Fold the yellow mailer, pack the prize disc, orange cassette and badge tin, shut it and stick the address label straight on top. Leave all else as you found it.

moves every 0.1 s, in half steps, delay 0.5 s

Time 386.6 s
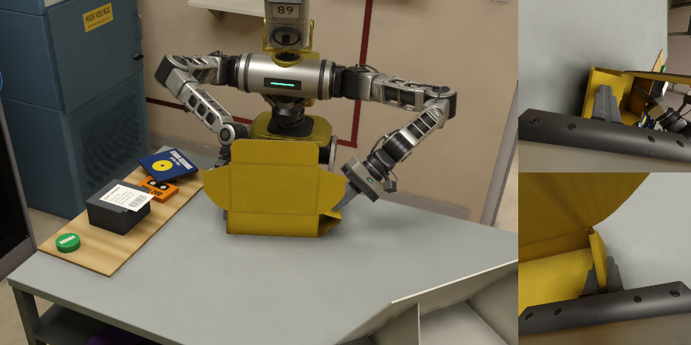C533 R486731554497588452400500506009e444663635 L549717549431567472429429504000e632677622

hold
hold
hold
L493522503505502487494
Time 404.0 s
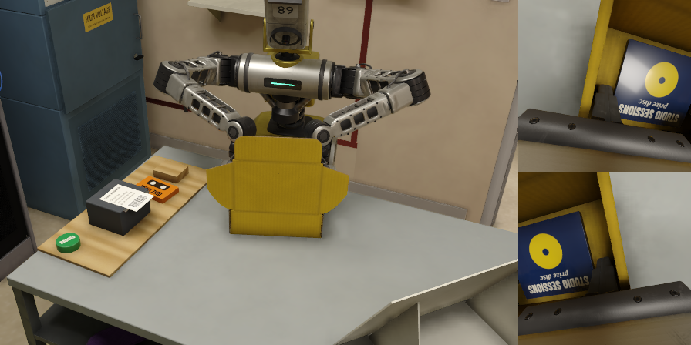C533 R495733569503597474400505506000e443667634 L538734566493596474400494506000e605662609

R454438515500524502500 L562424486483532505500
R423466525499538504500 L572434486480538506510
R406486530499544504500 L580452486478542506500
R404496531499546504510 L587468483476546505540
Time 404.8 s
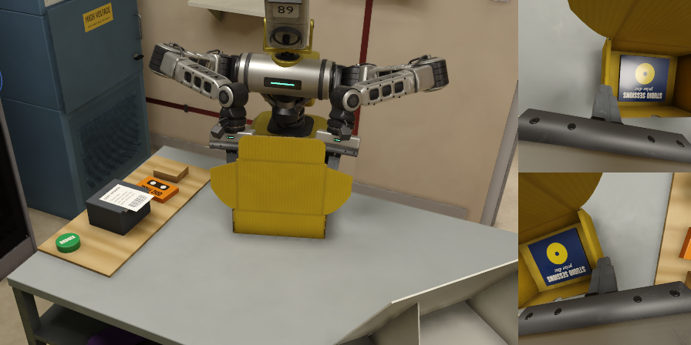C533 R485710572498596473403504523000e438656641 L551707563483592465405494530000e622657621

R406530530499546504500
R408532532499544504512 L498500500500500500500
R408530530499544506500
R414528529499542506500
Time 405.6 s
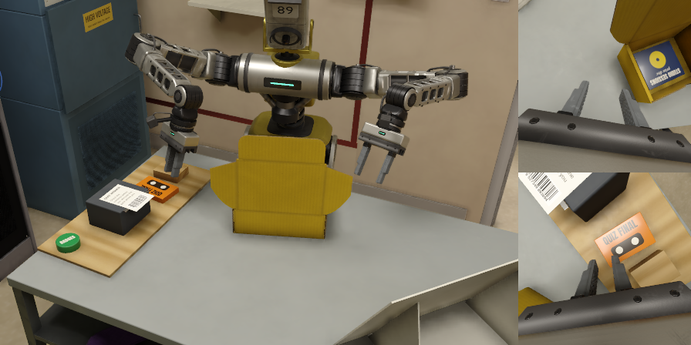C533 R443716586475595481440500580024e419656657 L572702560464583457423500564052e641670635

hold
R502506498
R501534496e501506494
R499558494
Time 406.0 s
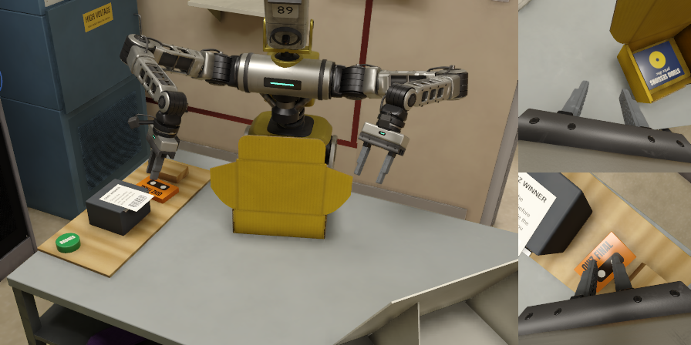C533 R431720590469594486458500591024e415658661 L572702560464583457423500564052e641670635

R501546494
R499520496
R488510500
R476510499
R470510498
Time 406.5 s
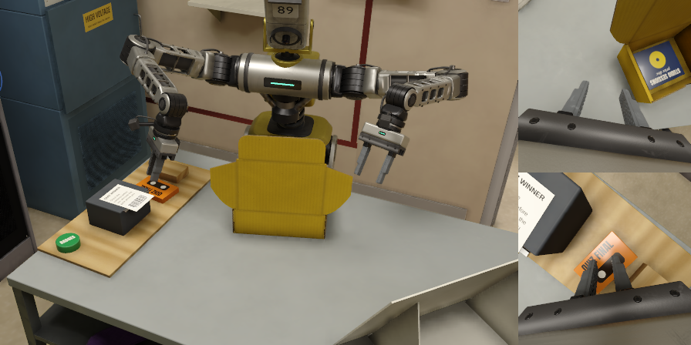C533 R431725589469594486458500591024e415660659 L572702560464583457423500564052e641670635

R469510500
R480510500
R490502500
R496474501
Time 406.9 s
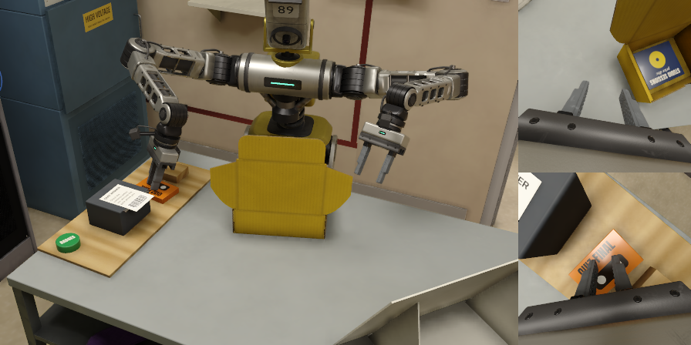C533 R430728589469594485458500591024e415661659 L572702560464583456423500564052e641670635

R498444502
R500450500
hold
hold
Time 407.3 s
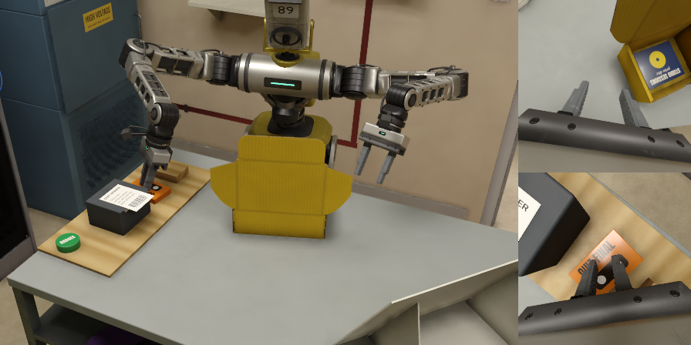C533 R426728588469594485458500591024e414662661 L572702560464583457423500564052e641670635

hold
R500500500500478500500
R502502498498456500506
R502502498498450500500e479506530
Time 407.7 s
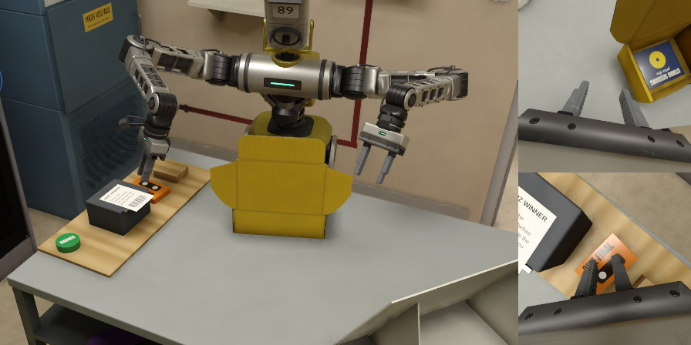C533 R425720588469594486458500591024e414659662 L572702560464583457423500564052e641670635

R502500498498450500506
R502500498498448500500
R502502500498448500507
R504502501498448500500
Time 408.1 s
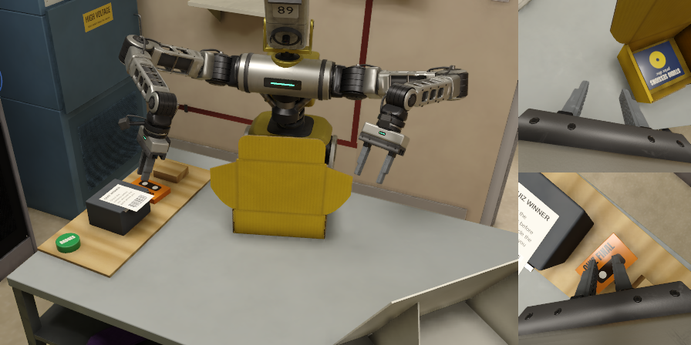C533 R425720588470594484452500588024e413659663 L572702560464583457423500564052e641670635

R504500499498450500506
R504502499498450500500
R504502501498448500506e487514522
R504502501498448500500
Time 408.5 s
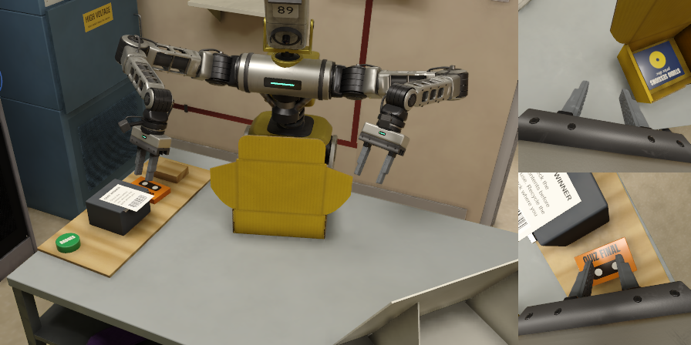C533 R426720588479594472423501563036e409662669 L572702560464583457423500564052e641670635

R504502499498450500506
R504502499498450500500
R502500500498448500506
R502502500498448500500
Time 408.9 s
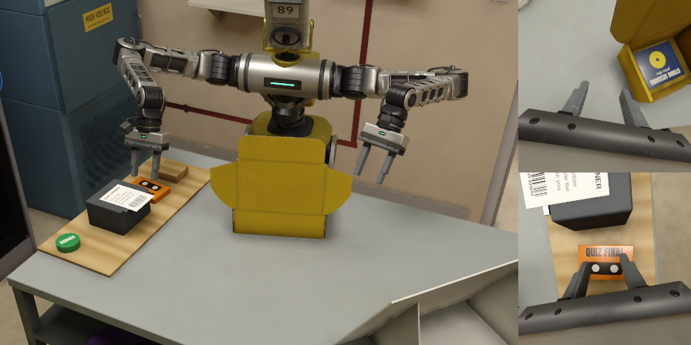C533 R426721588493593464403502525055e405666676 L572702560464583457423500564052e641670635

R504502501498448500507
R504500501498448500500e501504496
R504500501498448502506
R504500499498448502500
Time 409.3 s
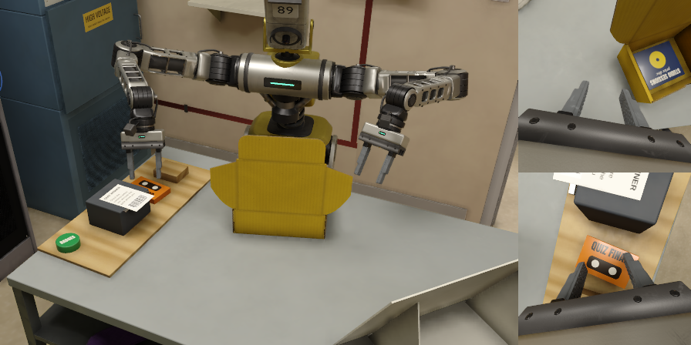C533 R427721588507592463401502486067e403670678 L572702560464583457423500564052e641670635

R502502500498448500512
R502502502498450500500
R502502502498452500500
R502500500498470500500
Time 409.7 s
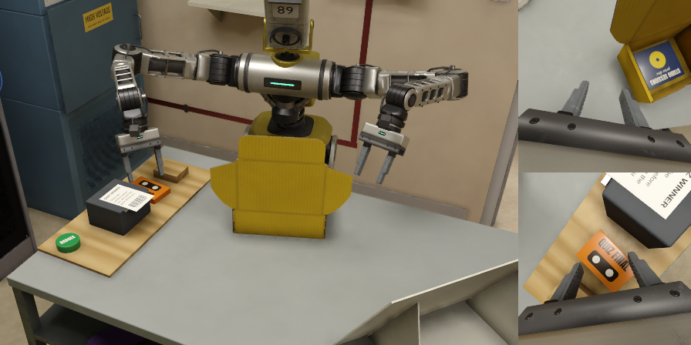C533 R428721588521592467414502450080e403671677 L572702560464583457423500564052e641670635

hold
hold
hold
R500538500500500500497
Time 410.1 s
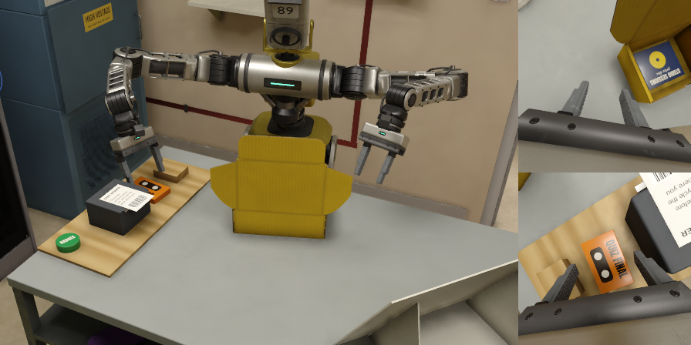C533 R428721588531592474435501424092e403673674 L572702560464583457423500564052e641670635

R500568502500500500497
R498556502
R498520502
R500504500
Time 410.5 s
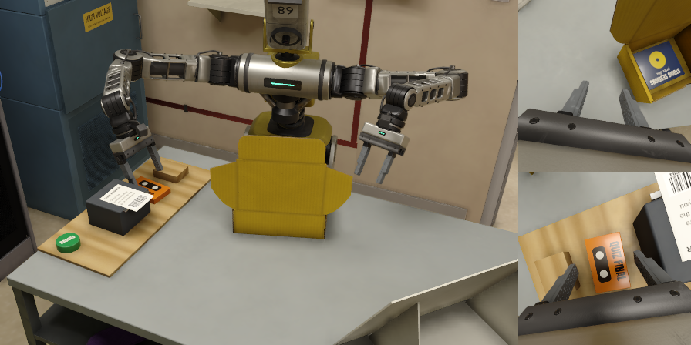C533 R429721588534591478446500416092e404673672 L572702560464583457423500564052e641670635

hold
hold
R500498500500500500478
hold
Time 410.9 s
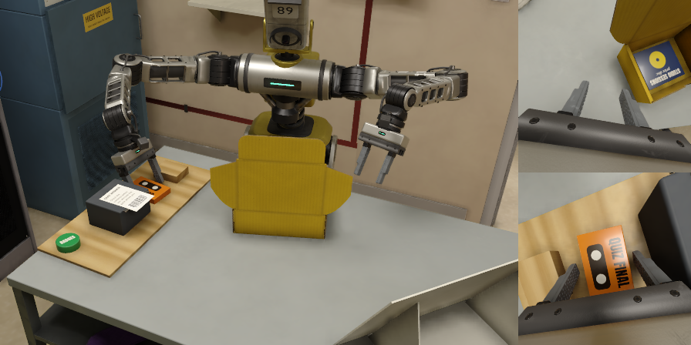C533 R428731588534591478446500416089e403677672 L572702560464583457423500564052e641670635

R500500500
R500500500500500500496
hold
hold
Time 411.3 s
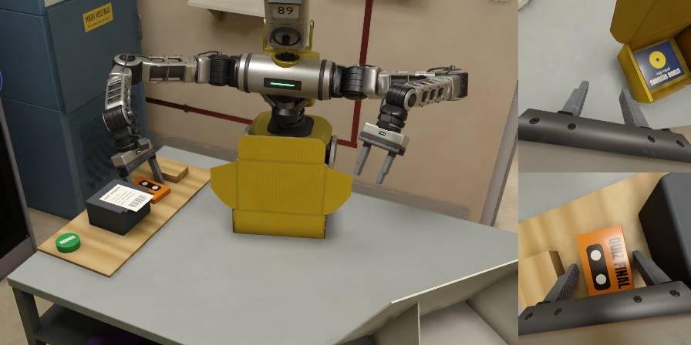C533 R429732588534591478446500416087e403677672 L572702560464583457423500564052e641670635

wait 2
R504494499500502500500e502488500
R531472490500512500500
R559448479500522500500
R575438474500528502500
R575438474500528502500
R575438474500528500500
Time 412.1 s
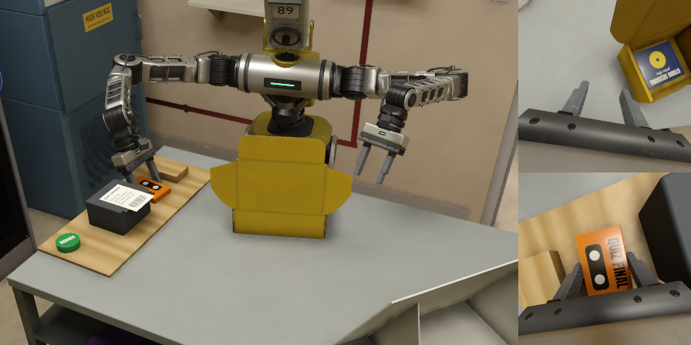C533 R429731588534591478445500416069e403676672 L572702560464583457423500564052e641670635

R575438474500528498500
R574438476500528500500
R574440476500528500500e541448468
R577446475500530500500e550448465
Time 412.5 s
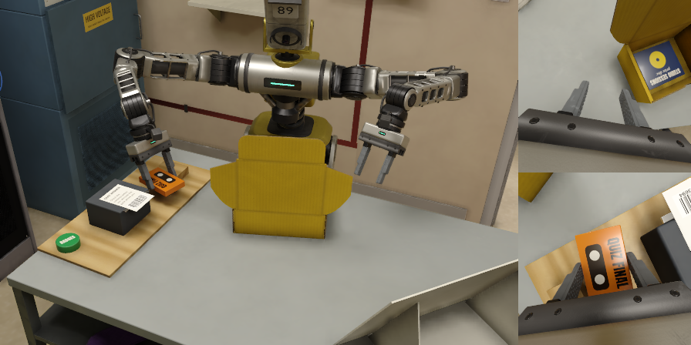C533 R443719583528592472431499428069e407669668 L572702560464583457423500564052e641670635

R579456471498532500500e557454461
R584480470498532500500e562462458
R586504469500534500500
R588520469500534500500
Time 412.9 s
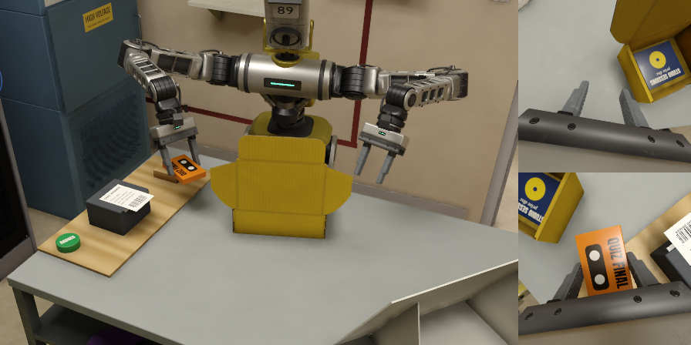C533 R458707579523592467419500442069e412662663 L572702560464583457423500564052e641670635

R588524469498534498500
R588526471498534498500
R588528471500534500500
R590526471500534500500
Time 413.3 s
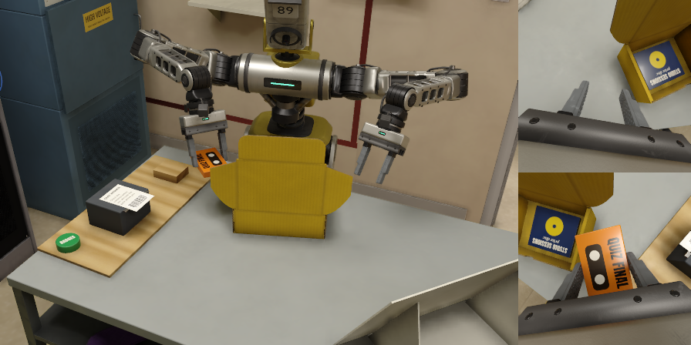C533 R478701572513592462406499466069e428650651 L572702560464583457423500564052e641670635

R583522474498532500500
R550514484498520500500
hold
hold
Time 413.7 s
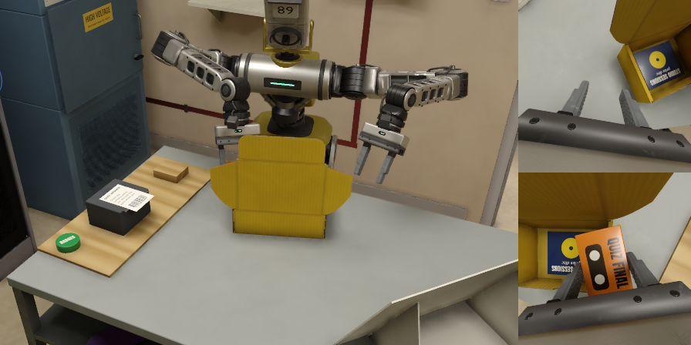C533 R495706566505592460401500488069e442649643 L572702560464583457423500564052e641670635

hold
R512530500500504500500
R522562500500508500500e529514488
R516578501e524522484
